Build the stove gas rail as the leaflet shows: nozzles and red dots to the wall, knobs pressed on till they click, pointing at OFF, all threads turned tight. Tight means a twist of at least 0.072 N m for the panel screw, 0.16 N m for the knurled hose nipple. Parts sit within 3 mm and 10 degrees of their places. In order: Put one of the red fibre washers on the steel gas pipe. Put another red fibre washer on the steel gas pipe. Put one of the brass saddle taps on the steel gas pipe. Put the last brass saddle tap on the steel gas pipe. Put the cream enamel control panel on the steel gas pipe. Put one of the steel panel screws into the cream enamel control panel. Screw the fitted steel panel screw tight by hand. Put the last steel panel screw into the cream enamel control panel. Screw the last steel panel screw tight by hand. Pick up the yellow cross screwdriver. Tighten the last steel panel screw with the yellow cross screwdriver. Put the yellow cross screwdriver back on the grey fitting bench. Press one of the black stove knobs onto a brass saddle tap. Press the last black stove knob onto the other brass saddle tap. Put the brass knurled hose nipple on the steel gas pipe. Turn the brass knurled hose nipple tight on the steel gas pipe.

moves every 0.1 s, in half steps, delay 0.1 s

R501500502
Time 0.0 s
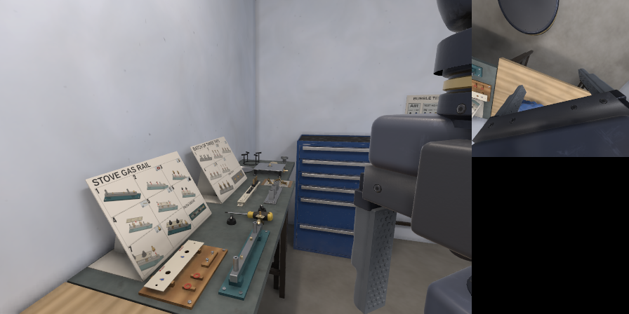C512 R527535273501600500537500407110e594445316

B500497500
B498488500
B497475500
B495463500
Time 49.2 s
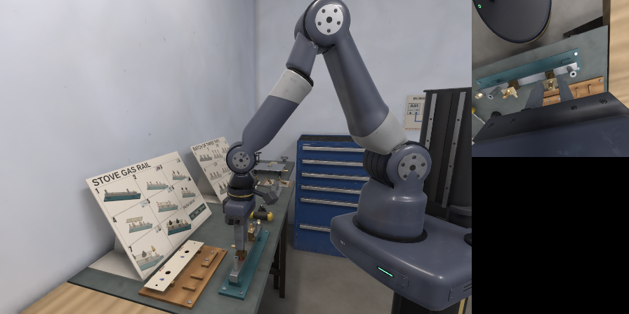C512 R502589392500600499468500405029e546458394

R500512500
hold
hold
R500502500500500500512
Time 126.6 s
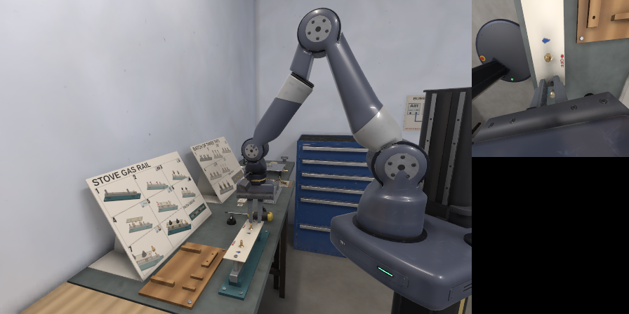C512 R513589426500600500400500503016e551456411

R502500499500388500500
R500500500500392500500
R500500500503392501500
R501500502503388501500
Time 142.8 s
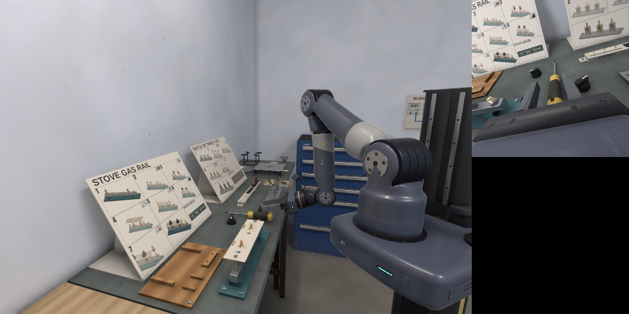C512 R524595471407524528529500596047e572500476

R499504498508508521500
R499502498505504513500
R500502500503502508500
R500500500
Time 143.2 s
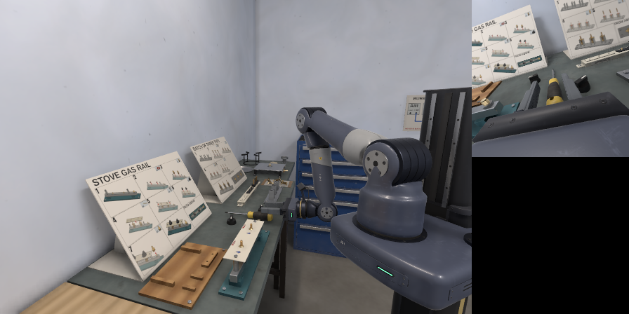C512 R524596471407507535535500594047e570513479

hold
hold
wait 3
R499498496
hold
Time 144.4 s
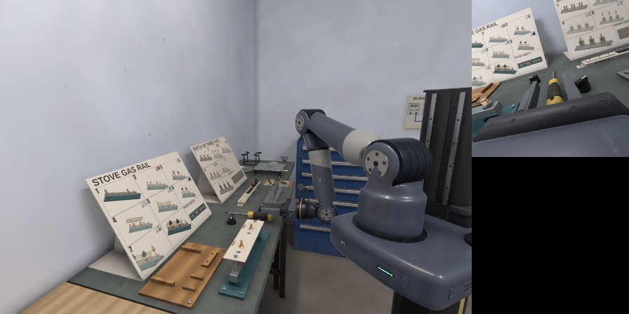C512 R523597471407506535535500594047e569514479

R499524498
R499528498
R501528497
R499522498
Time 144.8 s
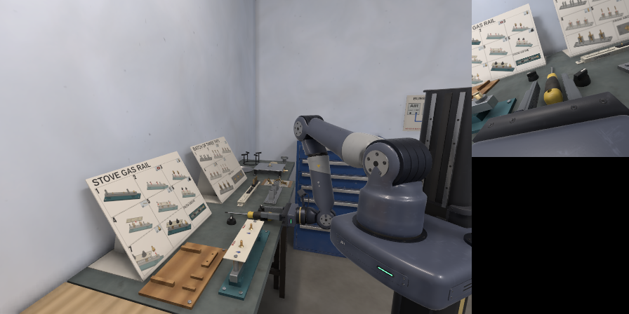C512 R523602471407505536536500593047e568521480

R499512498
R500506500
hold
hold
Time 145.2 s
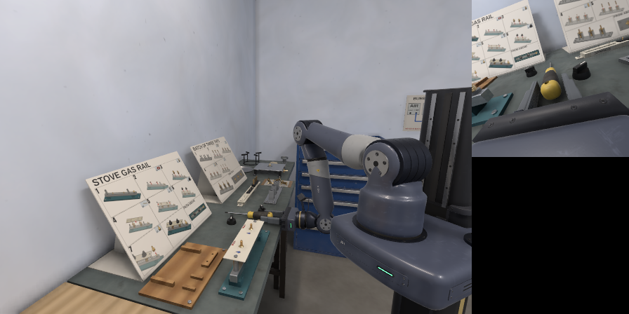C512 R523605471407505536536500593047e568524481

R499498498500500500460
R499498498500500500460
R499500498500500500460
R501500497500500500463
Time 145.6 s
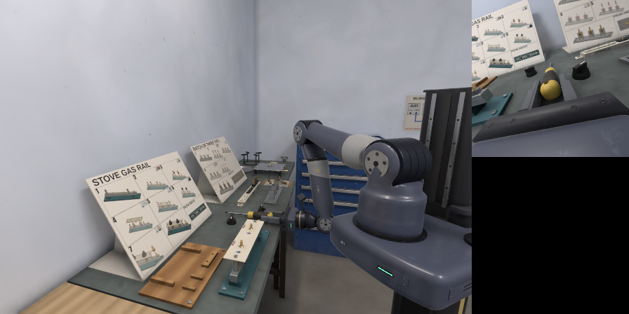C512 R523605471407505536536500593034e568524481

hold
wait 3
R500494500
R500486500
R499472498
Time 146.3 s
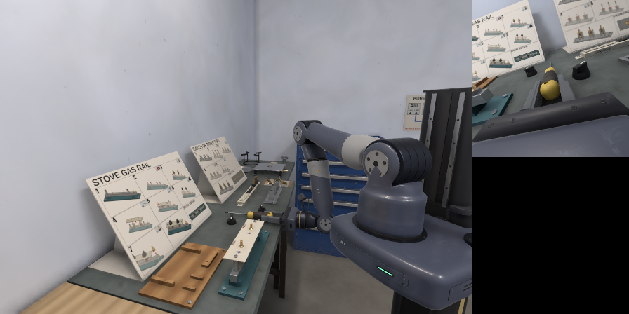C512 R523605471407505536536500593032e568524481

R499466498
R501472497
R502480499
R500488500
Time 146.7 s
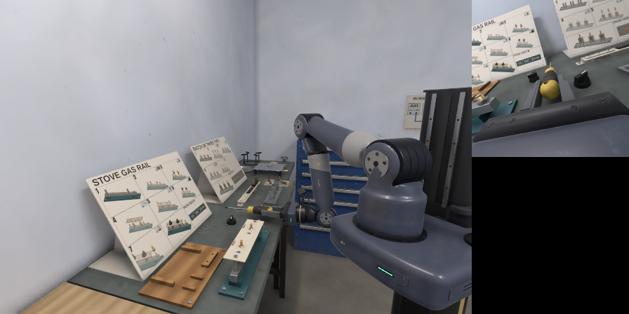C512 R523599471407505536536500593032e569518480

hold
hold
hold
R500494500499498498500
R501488504499496496500
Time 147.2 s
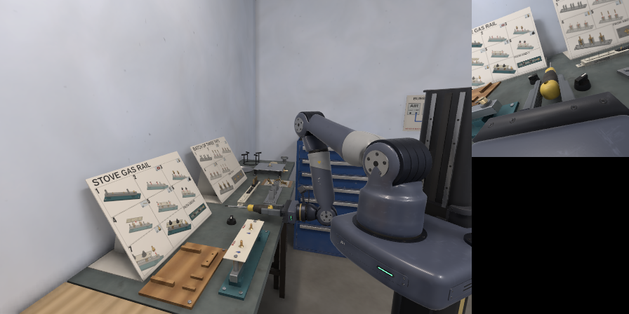C512 R523598471407505536536500593032e569516480

R503478509497492492500
R504468511498488488500
R506454511502484482500
R508442510509480478500
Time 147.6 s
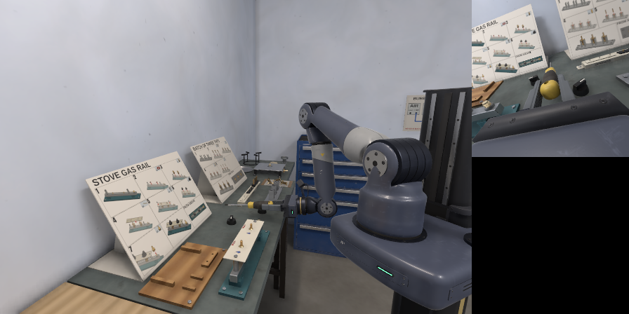C512 R524593472405511530530500595032e573506478

R508434505516476473500
R507426502522472466500
R504424494529468464500
R502420489537464461500
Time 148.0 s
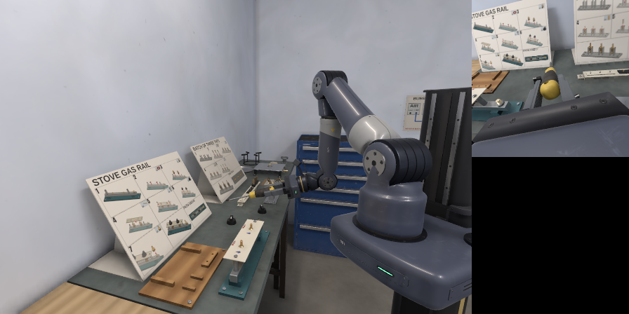C512 R526580474406529515511485598032e581478465

R499420481543458461500
R498422473548454463500
R496428461550452467500
R495432451551448466500
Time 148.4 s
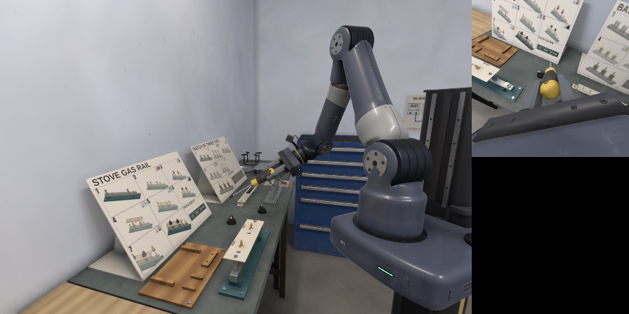C512 R526563470416554500473458586032e584454436

R492440445550448467500
R491450441546450468500
R489458436545448466500
R488464432543448467500
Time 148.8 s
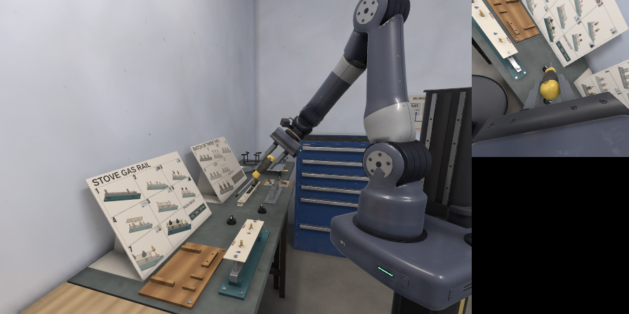C512 R524550459434575495432444548032e589444409

R485470431541446468500
R484476429538444465500
R481480432532444465500
R481482437527442464500
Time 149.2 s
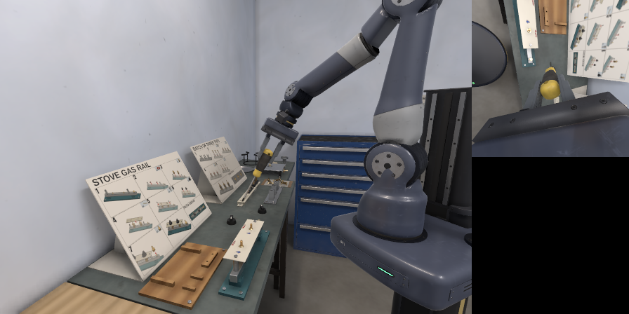C512 R521543444458591500409458498032e596442394

R479488444521440465500
R479494455514442469500
R480502463507448472500
R484508470504454475500
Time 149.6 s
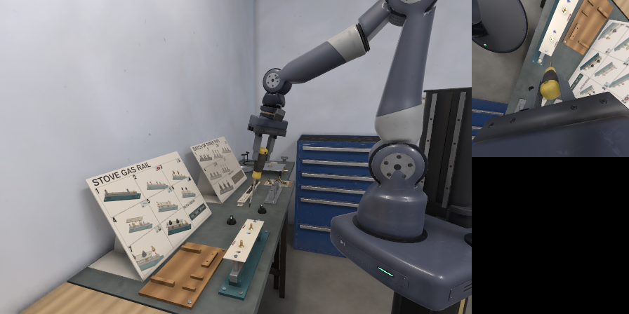C512 R517540431483598503413486452032e594443395

R488514479499460481500
R491518486498470488500
R492518490499480492500
R498516494498488494500
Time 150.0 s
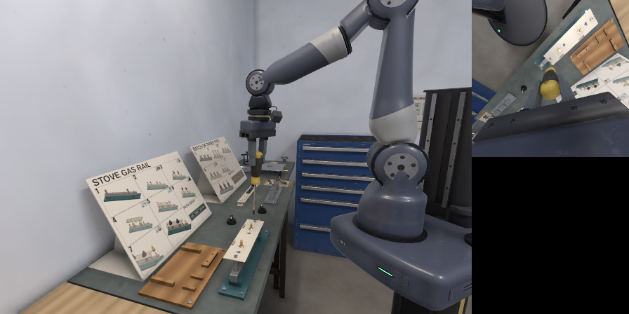C512 R514543426497600501430498428032e585443399

R499510498499494496500
R500506500
hold
hold
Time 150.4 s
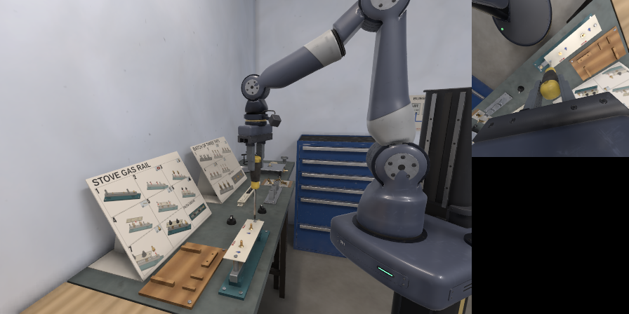C512 R513546425500600500435500424032e581444400

hold
hold
hold
R503500501
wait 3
R498502501
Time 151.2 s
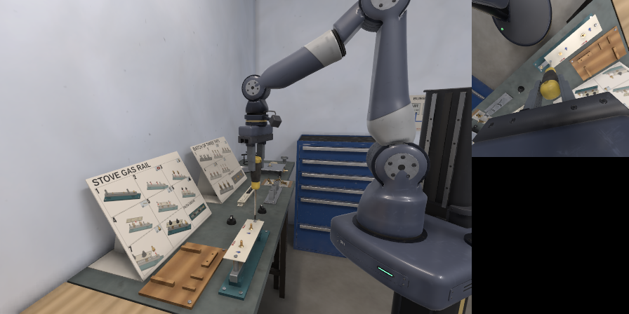C512 R513546426500600500434500425032e582444400

R498506501
R500510500
R500512500
R500512500
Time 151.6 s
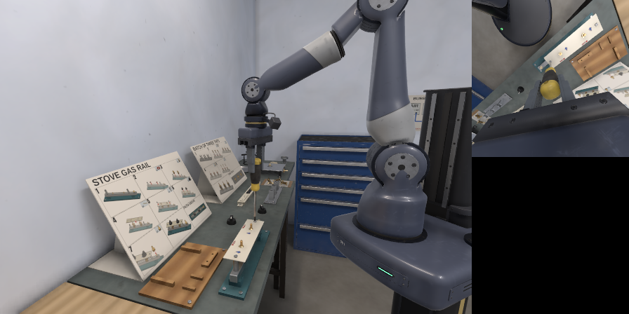C512 R513547426500600500434500425032e581444400

R501512502
hold
hold
hold
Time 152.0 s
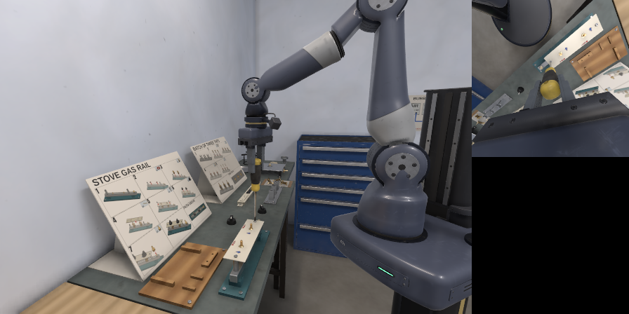C512 R513547426500600500434500424032e580444400

R500512500500514500500
R498512501500528500500
R497512499500534500500
R499510498501536502500
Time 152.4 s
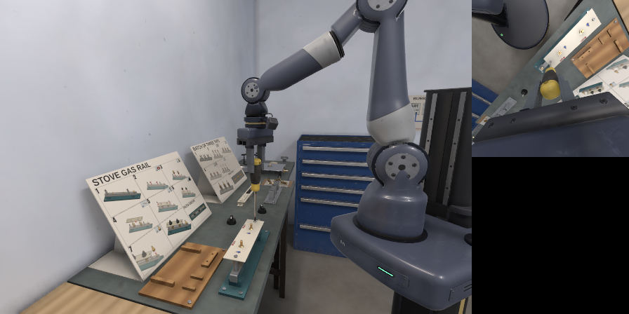C512 R513547426500600500425500434032e580444400

R500510500501536502500
R498510501500534500500
R498510501500534500500
R500510500501534502500
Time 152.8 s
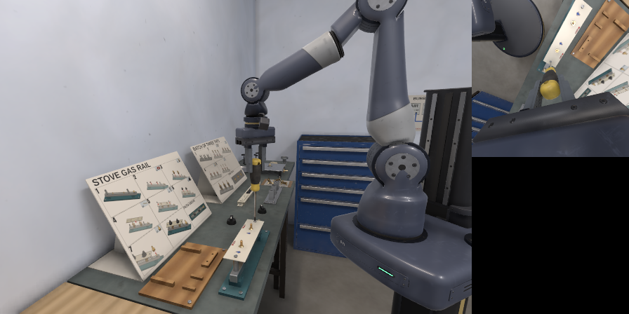C512 R513547425501600500410500456032e580444400

R500510500501536502500
R498510501500536500500
R498510501500536500500
R500510500501532502500
